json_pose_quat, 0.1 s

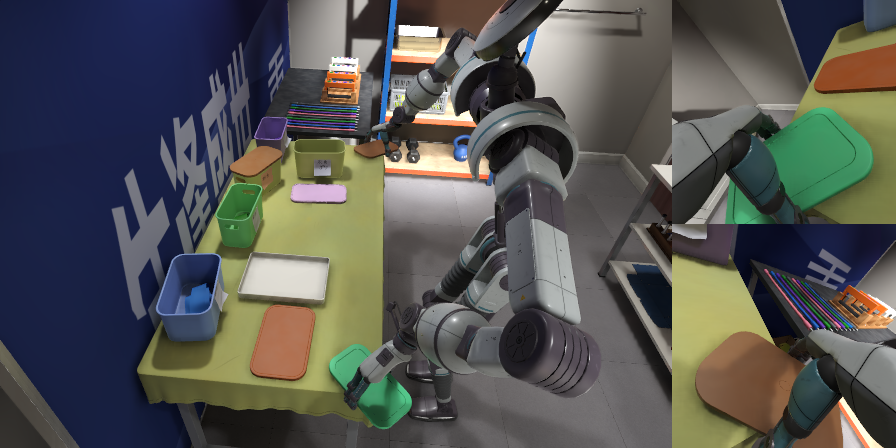R 330 -903 2, 6 6 -100, 71 -70 0, 119, tips 22 -17 149, 30 136 150, 6 135 152. L 323 448 4, 7 -5 -100, -71 -71 -1, 119, tips 22 17 149, 30 -135 150, 5 -134 153. Base. Camera 384 1137 1125, 6 -78 -63, -100 -9 2
{"right": {"position": [0.330, -0.903, 0.002], "rotation": [0.015, -0.922, -0.386, -0.041], "gripper": 0.119, "thumb": [0.022, -0.017, 0.149], "index": [0.030, 0.136, 0.150], "middle": [0.006, 0.135, 0.152]}, "left": {"position": [0.323, 0.448, 0.004], "rotation": [0.012, 0.923, -0.382, 0.040], "gripper": 0.119, "thumb": [0.022, 0.017, 0.149], "index": [0.030, -0.135, 0.150], "middle": [0.005, -0.134, 0.153]}, "base": [0.000, 0.000, 0.000]}

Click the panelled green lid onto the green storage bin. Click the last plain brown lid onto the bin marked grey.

{"right": {"position": [0.330, -0.903, 0.007], "rotation": [0.015, -0.922, -0.385, -0.041], "gripper": 0.117, "thumb": [0.021, -0.008, 0.151], "index": [0.030, 0.126, 0.153], "middle": [0.006, 0.130, 0.153]}, "left": {"position": [0.323, 0.448, 0.009], "gripper": 0.117, "thumb": [0.021, 0.009, 0.151], "index": [0.030, -0.125, 0.154], "middle": [0.006, -0.126, 0.155]}}
